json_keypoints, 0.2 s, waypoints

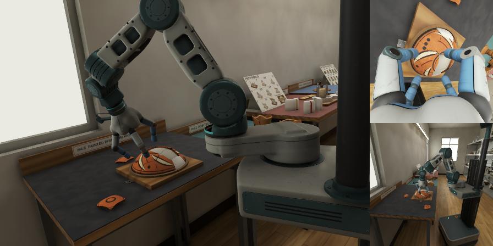R 546 14 116, -4 -45 -89, -62 -69 37, 86, tips 0 -53 157, 52 0 157, 0 53 157, -53 0 158. Base. Camera -5 677 371, 47 -86 -22, -88 -46 -11
{"arm": {"points": [550.8, 67.0, 223.1, 578.7, 50.3, 96.0, 512.8, -23.2, 135.7], "thumb": [0.0, -52.6, 157.4], "index": [52.2, 0.0, 157.4], "middle": [0.0, 52.8, 157.5], "ring": [-52.6, 0.0, 157.6]}, "base": [0.0, 0.0, 0.000]}

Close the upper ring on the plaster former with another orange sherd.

{"arm": {"points": [570.0, 52.1, 230.5, 588.3, 48.7, 100.5, 543.7, -39.9, 140.5], "thumb": [0.0, -52.9, 157.3], "index": [52.9, 0.0, 157.5], "middle": [0.0, 52.7, 157.5], "ring": [-53.4, 0.0, 157.4]}, "base": [-0.3, 0.0, 0.000]}
